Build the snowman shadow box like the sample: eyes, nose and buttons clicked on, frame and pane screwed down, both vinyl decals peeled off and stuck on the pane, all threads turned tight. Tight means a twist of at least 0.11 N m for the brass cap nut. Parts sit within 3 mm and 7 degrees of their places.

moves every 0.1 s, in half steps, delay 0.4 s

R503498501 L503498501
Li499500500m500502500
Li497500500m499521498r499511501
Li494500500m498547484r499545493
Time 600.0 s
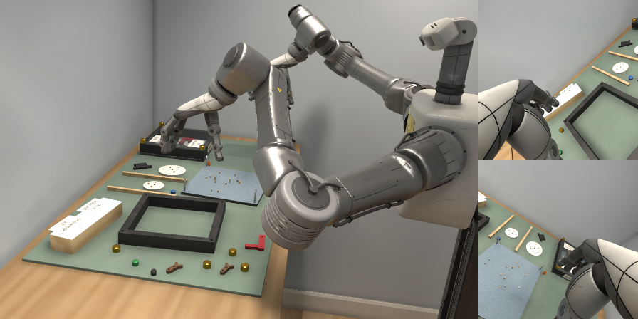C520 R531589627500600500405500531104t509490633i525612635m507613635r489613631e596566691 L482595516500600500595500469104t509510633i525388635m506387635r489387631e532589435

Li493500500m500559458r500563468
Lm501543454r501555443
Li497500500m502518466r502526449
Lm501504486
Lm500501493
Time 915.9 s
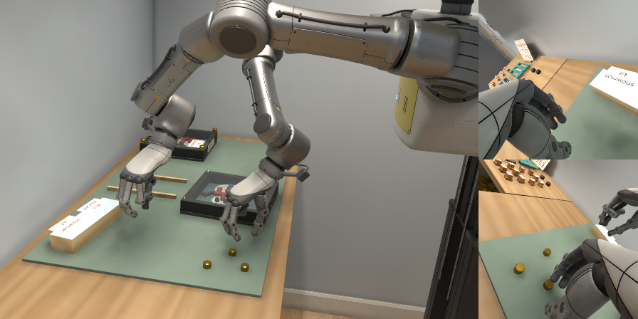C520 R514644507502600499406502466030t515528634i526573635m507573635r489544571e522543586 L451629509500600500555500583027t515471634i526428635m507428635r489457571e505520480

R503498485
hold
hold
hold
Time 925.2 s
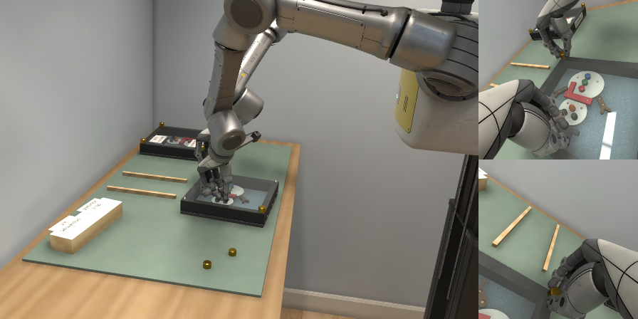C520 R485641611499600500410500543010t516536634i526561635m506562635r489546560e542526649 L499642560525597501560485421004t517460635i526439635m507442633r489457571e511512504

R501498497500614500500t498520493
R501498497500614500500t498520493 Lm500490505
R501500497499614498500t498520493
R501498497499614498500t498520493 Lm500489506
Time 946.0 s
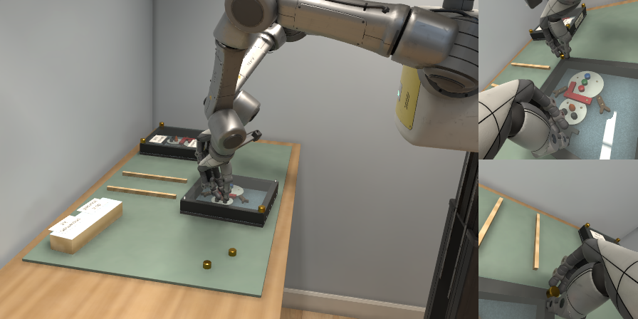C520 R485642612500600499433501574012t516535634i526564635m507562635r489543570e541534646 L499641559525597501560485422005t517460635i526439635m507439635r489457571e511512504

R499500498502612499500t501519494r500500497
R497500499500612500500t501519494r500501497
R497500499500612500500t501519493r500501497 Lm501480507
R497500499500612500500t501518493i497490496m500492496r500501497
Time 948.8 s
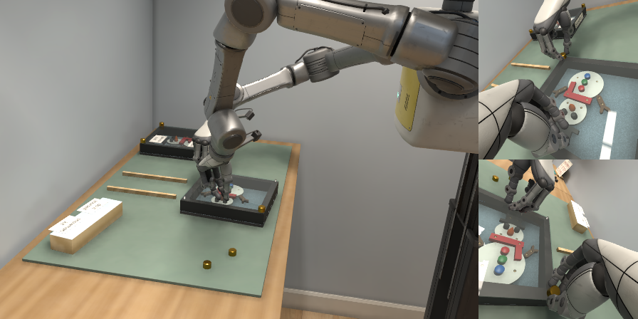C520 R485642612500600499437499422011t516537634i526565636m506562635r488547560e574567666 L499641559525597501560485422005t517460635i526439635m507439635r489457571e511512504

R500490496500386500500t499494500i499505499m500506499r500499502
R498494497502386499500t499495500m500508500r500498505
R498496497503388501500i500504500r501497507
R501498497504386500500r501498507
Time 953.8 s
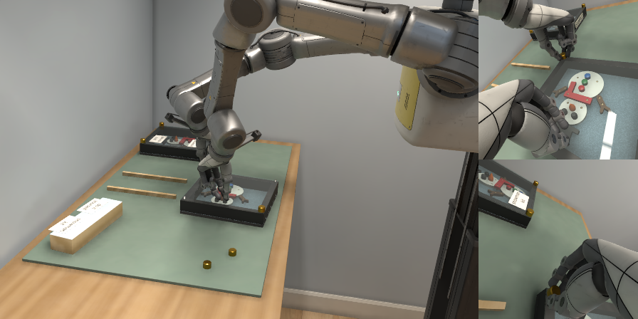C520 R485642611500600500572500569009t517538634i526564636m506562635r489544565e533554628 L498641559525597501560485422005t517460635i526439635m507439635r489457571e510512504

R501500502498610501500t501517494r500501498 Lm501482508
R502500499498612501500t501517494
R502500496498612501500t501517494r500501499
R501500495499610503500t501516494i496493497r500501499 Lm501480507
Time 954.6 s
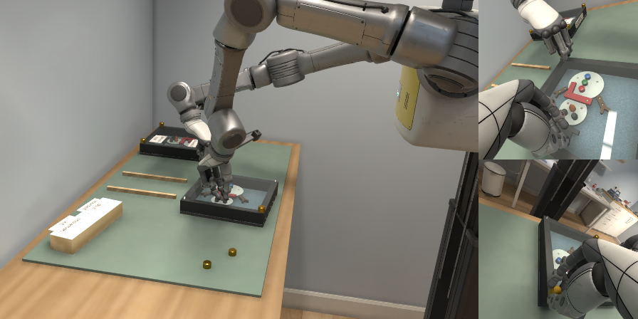C520 R485642612501600501560500420008t517538634i526562635m505564635r489546560e545568640 L498641560525597501560485422005t517460635i526439635m507440636r489457571e510512504

R500500500499610503500t501518494
R500500500499604503500t501518494
R499500498498566504500t501517494m500489495
Rt501517494 Lm501482506
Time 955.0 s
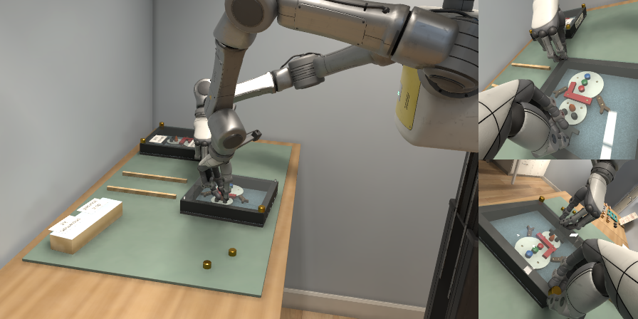C520 R485642612501600501480501402009t516538634i526562635m507564635r489546560e565572658 L499641559525597501560485422005t517460635i526439635m507438636r489457571e510512504

Rt501517494
R500498500501500502500t501518494
R500498500t501518494
Rt501517494
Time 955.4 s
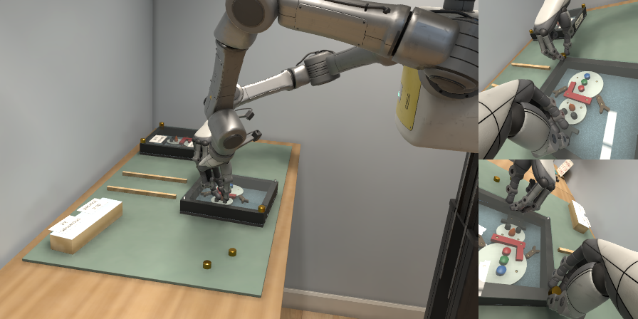C520 R485642612500600499435500424009t516538634i526562635m506563635r489546560e575570666 L499641559525597501560485422005t517460635i526439635m507438635r489457571e511512504

Rt501514495i498493497m500491496 Lm502482507
R498498501503494501500t500505498i499497499m500496498
R497498499503486501500t500499500i500501500m500501500
R496492500503452501500
R496486500501414502500i500501500m500501500
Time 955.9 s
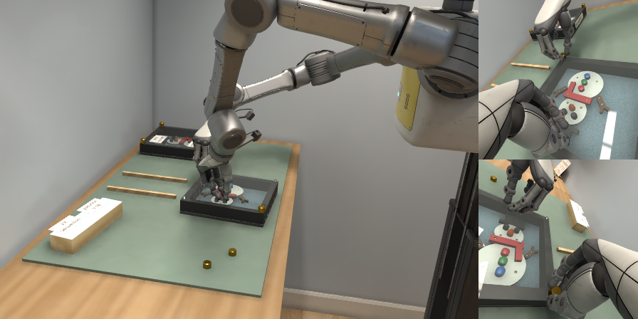C520 R485642612500600499434499425009t516538634i526562635m506564635r489546560e575570666 L499641559525597501560485422005t517460635i526439635m507438635r489457571e511512504

R497486499501394502500t500499500m500501500 Lm501482507
R499488498500390500500t500498500i500501499m500503500
R500492496502390499500t499494500i499505499m500506500r500499503
R499494494503390501500t499495500i500507500r500498506
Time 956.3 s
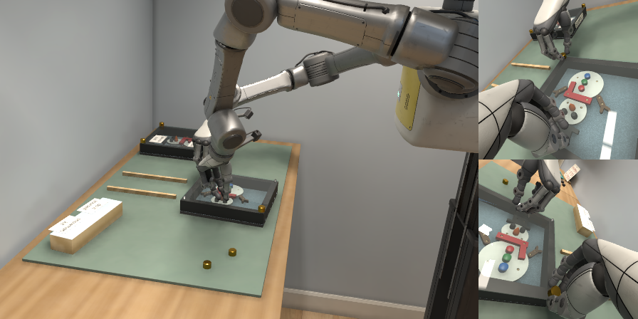C520 R485641612500600500455500411013t516536634i526565636m506565636r489546560e569572661 L499641559525597501560485422005t517460635i526439635m507438635r489457571e511512504

R500496496503388501500i500505500m501503500r500497507
R501496497502388499500r500498507
R500496496502390499500r500499505
R500496496504390500500r500500504
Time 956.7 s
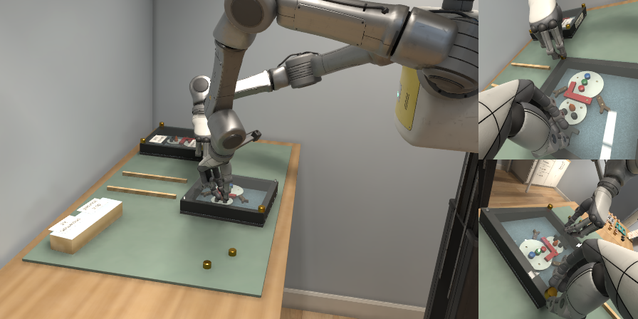C520 R485640612499600499534499406020t516533634i526568635m506569635r489546561e550569646 L498641559525597501560485422005t517460635i526439635m507439635r489457571e511512504

R501498497504390500500i500500501
R503502498502388499500
R503508498502390499500
R502510499503396501500
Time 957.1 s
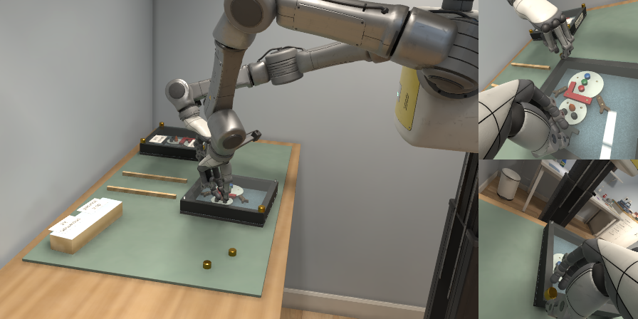C520 R484640611499600499592500461025t515530634i526571635m507571635r489543570e537563630 L498641559525597501560485422005t517460635i526439635m507439635r489457571e511512504

R502506499502432499500
R502500499502474499500
hold
hold
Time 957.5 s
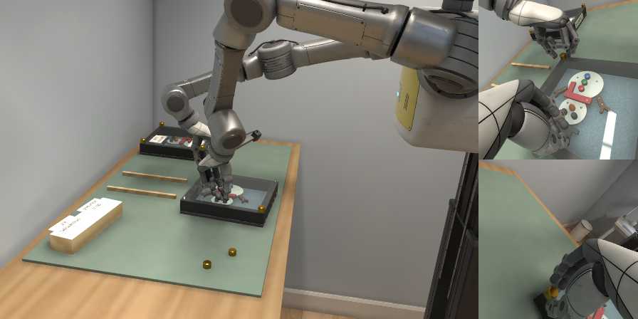C520 R485641611499600499591501541025t515530634i526571636m507571635r489543571e533556627 L499641559525597501560485422005t517460635i526439635m507439635r489457571e511512504

hold
hold
hold
hold
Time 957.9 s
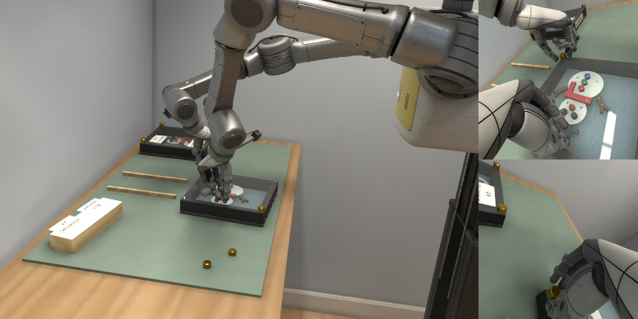C520 R485642611500600500580500559025t515530634i526571636m507571635r489543571e533555627 L499641559525597501560485422005t517460635i526439635m507438635r489457571e511512504

R503500498500504500500t500502501i500495500m500496500
R503502498500508500500t501504501i500494500m500495500 Lm501483508
R502502499502508499500t501505500i500493500m500495500
R502500499500510500500t501506500i500493500m500499500
R502500499500514500500t501506500i500493500 Lm501482507
R500500500500522500500t500502499i499497499m500499499 Lm501482506
R500500500500556500500t501509497i498495497m499495498r500500499
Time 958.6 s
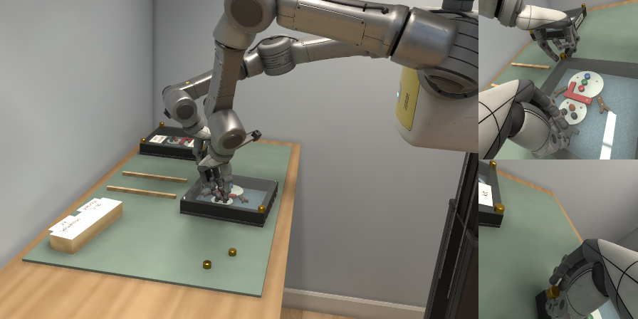C520 R485642611500600500583500556018t516533635i526567636m507568636r489543571e533556627 L498641559525597501560485422005t517460635i526439635m507439636r489457571e511511504

R500500500500590500500t502516494i498491496m499492497r500500497
R500500500500604500500t502520493i498489496m499491497
R502498499500608500500t502519493m500493497r500500497
R503498498498608501500t501518494i497489496m500492497r500500497 Lm501481506
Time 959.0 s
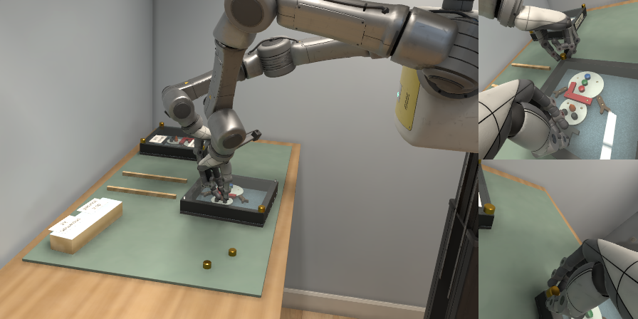C520 R485642611500600500591500542014t516535635i526564636m507566635r489543571e533558625 L498641559525597501560485422005t517460635i526439635m507439636r489457571e511512504

R502498496499608503500t501518494r500500497
R501500495499608503500t501517494i497494497r500500497
R501500495498610501500t501517494i498495498m500488495r500501497
R500500496498608501500t501517494r500501497e586534580
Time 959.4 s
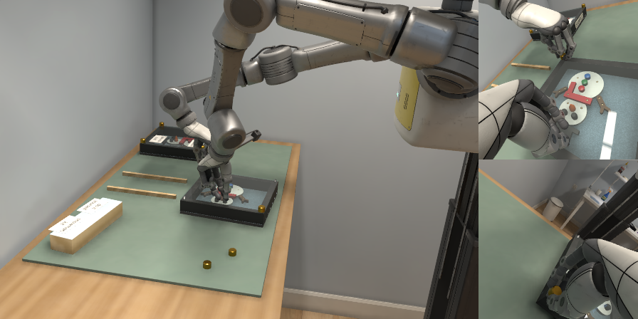C520 R485642612501600501593500464008t517538633i527561635m506565635r489543568e538565630 L498641560525597501560485422005t517460635i526439635m507440635r489457571e510512504

R499500498499602503500t501517494r500501497
R499498498499562503500t501518494m499489496
R498498497498522501500t501517494r500501498
Rt500517494m499487494
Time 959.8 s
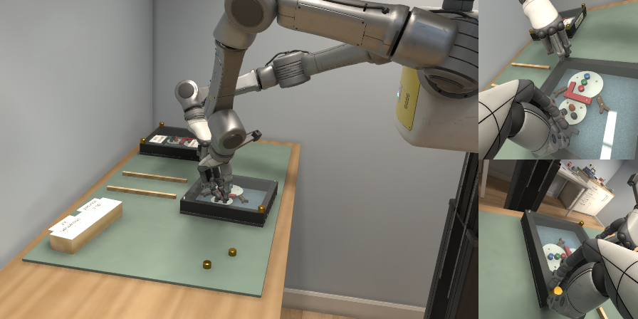C520 R485642612501600501536500407008t517538634i526559634m507566635r489544564e554571649 L499641559525597501560485422005t517460635i526439635m507438635r489457571e510512504

Rt500517494r500502499
Rt500513496i499497499m500490496
Rt500504499i500499500m500497499r500500501 Lm502483507
R496496498501498502500t500499500i500501500m500501500r500499501
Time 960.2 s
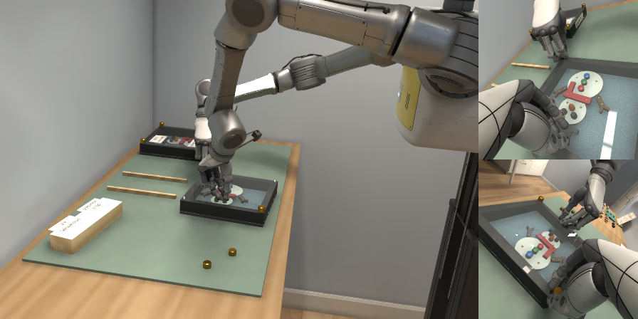C520 R485642612501600500499500400008t517538634i526559634m506566635r489545561e561573655 L499641559525597501560485422005t517460635i526439635m507438635r489457571e510512504

R496496498501490502500
R497496499501476502500i500501500m500501500
R498496497501448502500t500500499m500501500
R498498497502420499500t500497500i499502500m500503500 Lm501483507
R498500497502408499500t499495500i500507499m500504500r500499503
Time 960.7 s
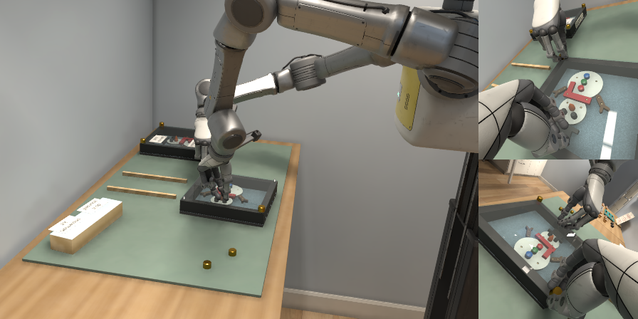C520 R485642612500600499499499400011t516537634i526560635m506567635r489546561e561573654 L498641559525597501560485422005t517460635i526439635m507438635r489457571e511512504

R500500496502410499500t499494500i499508499m501503500r500499506
R501498497502444499500t499497500i499508500m501500500r500498507
R502498499502478499500i499504501r500499506
Ri500500501r500499504
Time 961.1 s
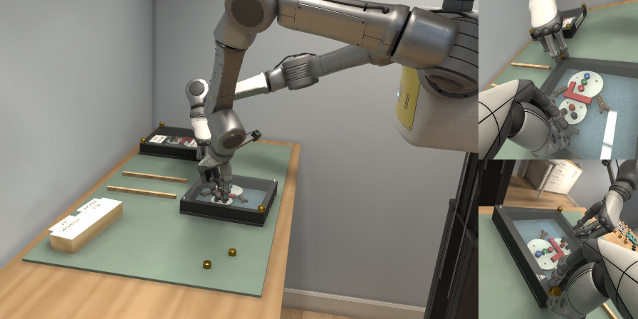C520 R485642612500600499542499409016t516535634i526564635m506569635r489546561e548570643 L498641559525597501560485422005t517460635i526439635m507439635r489457571e511512504

R503498498
hold
Ri500499500r500500501
Ri500498500m500498500
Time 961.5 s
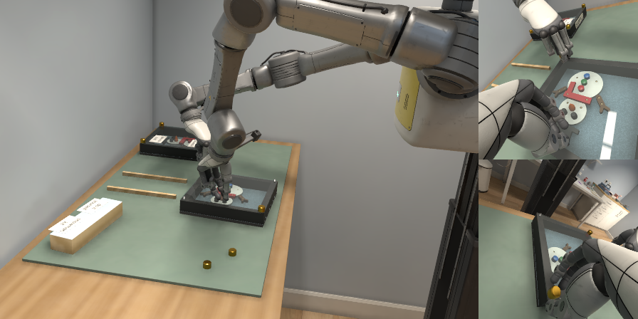C520 R484642612500600499570499428024t515531634i525572635m507570635r489543569e543568637 L498641559525597501560485422005t517460635i526439635m507439635r489457571e511512504

Rt501504500i500495500m500495500
Ri500495500m500495500
Ri500494500m500495500
Rt500503501i500494500m500495500
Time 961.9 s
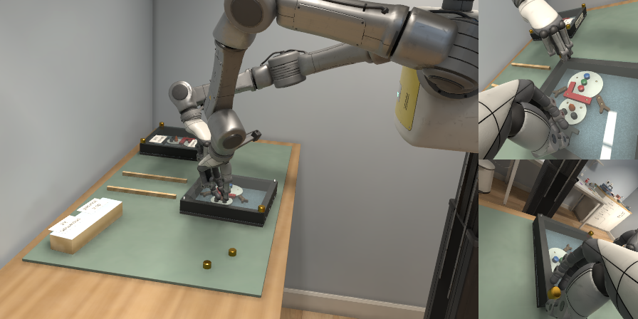C520 R485642612500600500570499429023t515531634i526570635m507570635r489543571e543568637 L498641559525597501560485422005t517460635i526439635m507439635r489457571e511512504

Rt500498501i500494500m500499500
Rt499500500i500498499m500499499
Rt501508497i499496498m500496498r500500499
Rt501516495i498493497m499492497r500500497
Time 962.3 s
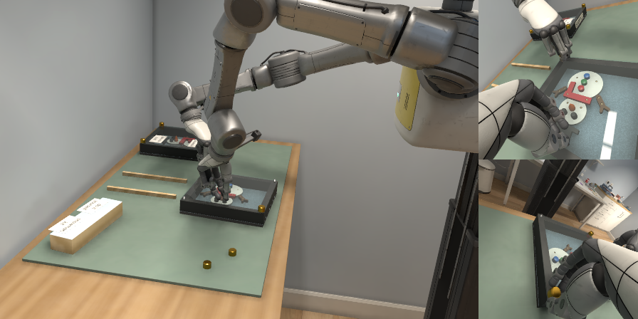C520 R485642612500600500570499429014t516534634i526564636m507565636r489543571e543568637 L498641559525597501560485422005t517460635i526439635m507439635r489457571e511512504

Rt502519493i498490496m499489495
R502498499501504502500t501518494r500500497
R502498499501522502500t501518494i498490496r500500497
R502498499500544500500t501517494r500500497
R502498499500564500500t501518494r500500497
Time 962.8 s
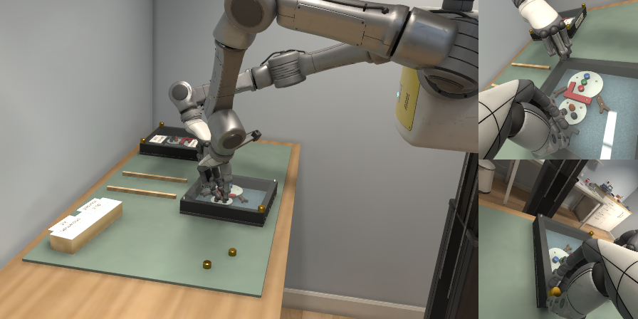C520 R485642612500600500570499429011t516536634i526562635m507563635r489543569e543568637 L498641559525597501560485422005t517460635i526439635m507439635r489457571e511512504

R501498502500576500500t501518494i498491497r500501497
R501498502498578501500t501517494r500501497
R503498501498570501500t501517494r500501497
R502498499498544501500t501517494m500489495
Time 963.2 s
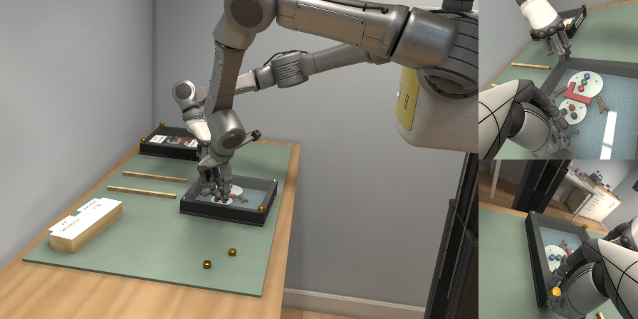C520 R485642612500600500552500415010t516536634i526561635m507563635r489543566e549570644 L498641559525597501560485422005t517460635i526439635m507439635r489457571e511512504

Rt500517494m499488495r500501498
Rt500517494
Rt500517494r500502499
Rt500513496i498494498m500491496
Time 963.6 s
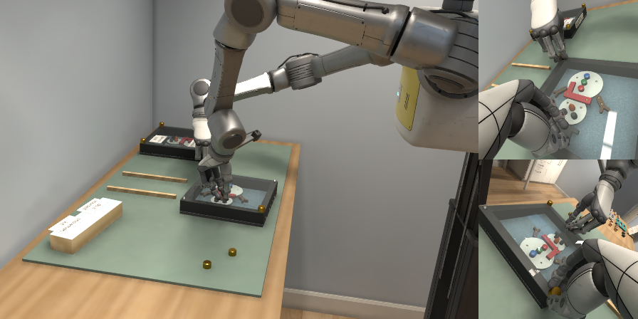C520 R485642612500600500502500400009t516537633i526561635m507564635r489544562e561572655 L498641559525597501560485422005t517460635i526439635m507438636r489457571e511512504

R498498501t500504499i499498499m501497499r500500501
R497498499t500499500i500501500m501500500r500499501
R497496499500492500500m500501500 Lm501484506
R497496499500478500500t500499500
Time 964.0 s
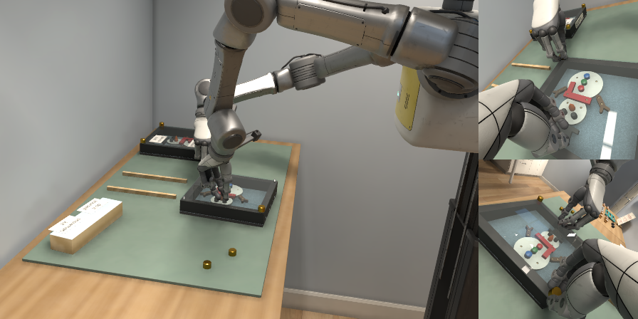C520 R485642612500600500499500400010t516537634i526561635m506565636r489546560e561572655 L498641559525597501560485422005t517460635i526439635m507439635r489457571e511512504

R497498499502450499500t500499500i500500499m500500499
R498500497502422499500t500497500i500501499m500502499
R500500496500410500500t499496500i499503499m500504499
R500500496500412500500t500498500m500504500
R501498497502446499500
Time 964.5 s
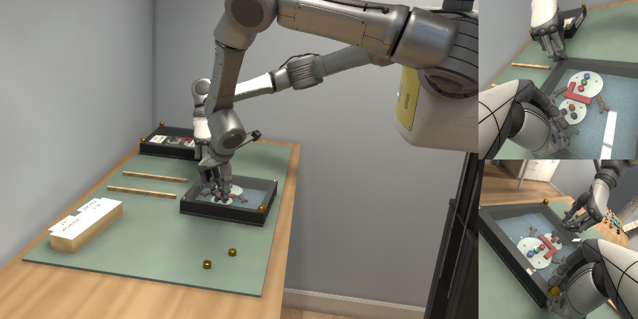C520 R484642612500600500519500402014t516535634i527564636m507566636r489545561e556571651 L498641560525597501560485422005t517460635i526439635m507439635r489457571e511512504

R502498499502480499500
hold
R503498498i500499500m500499500
hold
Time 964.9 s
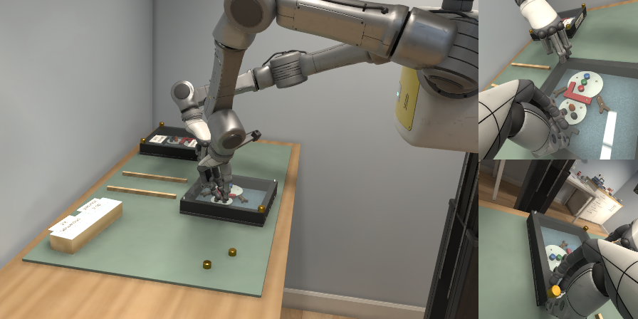C520 R484642612500600499569499427020t516532634i526567635m507570635r489545561e543568637 L498641559525597501560485422005t517460635i526439635m507439635r489457571e511512504

hold
Rt500500501i500501501m500499500r500498510
Rt500503501i500497501m500495500
hold
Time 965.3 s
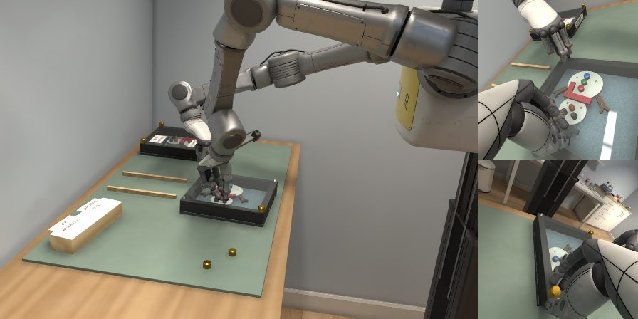C520 R484642612500600499570500429020t516533634i526567635m507570635r489545561e543567637 L498641560525597501560485422005t517460635i526439635m507439635r489457571e511512504

Rt501505500i500494500m500495500
Rt501506500i499498500m500495500
Rt500502499i499497499m500499499
Rt501509497i498494498m500496498r500500499
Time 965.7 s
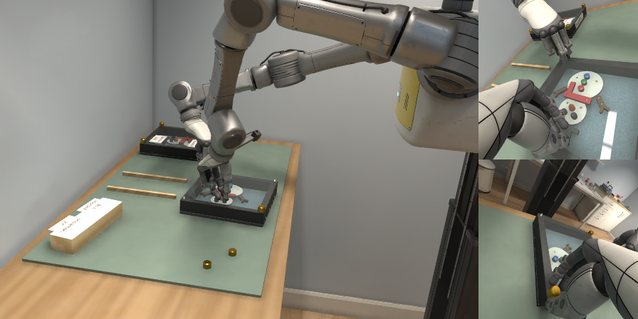C520 R484642612500600499570499429015t516534635i526566636m507566635r489543571e542567636 L498641559525597501560485422005t517460635i526439635m507439635r489457571e511512504

Rt502516494i498490496m500493496r500500497
R501500497502504499500t502521493i498488496m499491496
R501500497502522499500t502519493r500500497
R502500499501544502500t502519493r500500497
R502500499501562502500t501519493r500500497
